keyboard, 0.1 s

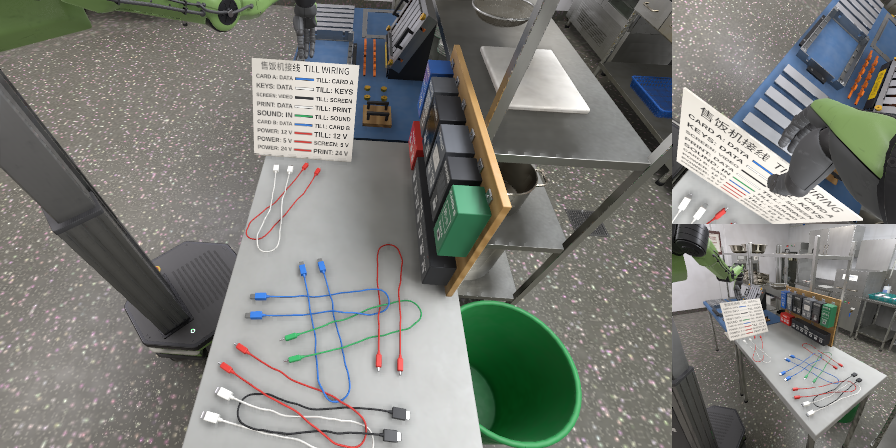R -93 518 1055, -2 87 -49, 1 49 87, 40, tips 15 19 124, 21 74 125, 4 74 125, -13 75 122. Base. Camera 1628, 2 79 61, 100 -2 0

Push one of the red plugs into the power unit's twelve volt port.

> a3 r6 s3
